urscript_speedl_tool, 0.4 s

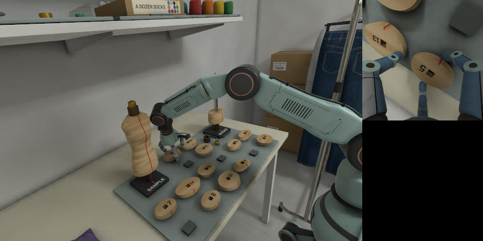R -86 525 794, 12 94 32, -71 31 -63, 87, tips 0 -51 147, 45 26 147, -44 26 147. Base. Camera 569, -4 41 91, 99 10 0

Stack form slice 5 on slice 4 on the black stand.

speedl(in_tool([0.000, -0.005, 0.008, 0.00, -0.02, 0.02]), a=5)
rq_move(143)
set_thumb([0.000, 0.030, -0.001])
set_index([-0.024, -0.014, -0.001])
set_middle([0.025, -0.013, 0.000])
set_base([0.000, 0.000, 0.000])
